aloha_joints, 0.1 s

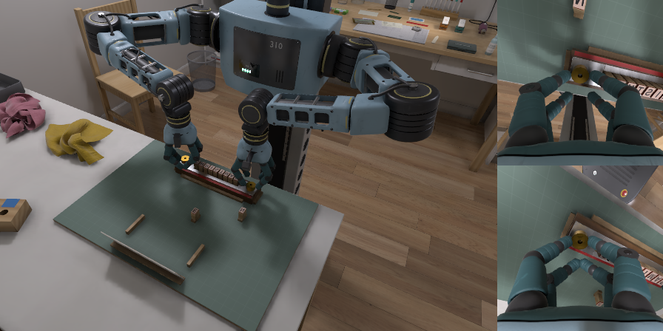R joints 95 42 -103 122 88 -80 -38, 377 -108 54, 0 0 -100, -46 89 0, 18, tips 19 -17 131, 19 17 131, -19 6 127, -19 -6 127. L joints 98 39 -105 127 -91 78 10, 345 91 56, 0 0 -100, 22 -98 0, 25, tips 19 21 131, 19 -20 131, -19 -20 131, -19 20 131. Torso joints 625. Base. Camera 915 352 659, -67 -32 -66, -46 89 4
[1.711, 0.681, -1.830, 2.216, -1.590, 1.369, 0.170, 0.22, 0.019, 0.021, 0.131, 0.019, -0.020, 0.131, -0.019, -0.020, 0.131, -0.019, 0.020, 0.131, 1.661, 0.727, -1.790, 2.121, 1.544, -1.399, -0.662, 0.16, 0.019, -0.017, 0.131, 0.019, 0.017, 0.131, -0.019, 0.006, 0.127, -0.019, -0.006, 0.127, 0.625, 0.000, 0.000, 0.000]

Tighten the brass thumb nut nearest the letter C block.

[1.703, 0.663, -1.830, 2.203, -1.594, 1.367, 0.434, 0.16, 0.019, 0.018, 0.131, 0.019, -0.016, 0.131, -0.019, -0.016, 0.131, -0.019, 0.015, 0.131, 1.662, 0.727, -1.790, 2.122, 1.544, -1.399, -0.661, 0.03, 0.019, -0.006, 0.127, 0.019, 0.000, 0.124, -0.019, 0.002, 0.125, -0.019, -0.002, 0.125, 0.625, 0.000, 0.000, 0.000]
